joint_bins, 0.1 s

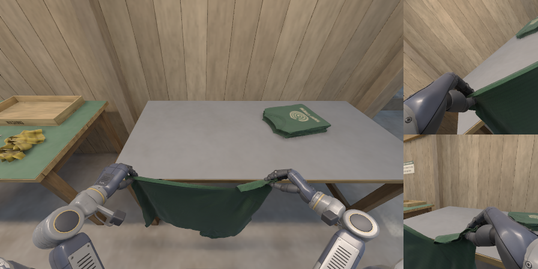R joints 43 -1 6 108 78 -87 -34, 414 -248 153, 36 71 -61, 86 -1 51, 0, tips 15 42 125, 21 52 126, 3 50 127, -12 47 122, -28 49 109. L joints 62 -12 -26 133 41 -74 -43, 416 250 172, 49 -9 -87, -85 16 -50, 0, tips 16 -43 124, 22 -53 126, 6 -49 127, -12 -47 122, -28 -48 109. Torso joints 587. Base. Head 0 42. Camera 115 0 655, 74 0 -67, 0 -100 0

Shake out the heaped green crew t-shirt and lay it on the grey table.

125 131 125 120 127 134 124 0 128 128 128 128 128 128 128 128 128 128 128 128 128 128 128 126 130 125 119 126 136 127 0 128 128 128 128 128 128 128 128 128 128 128 128 128 128 128 128 128 128 128 128 128
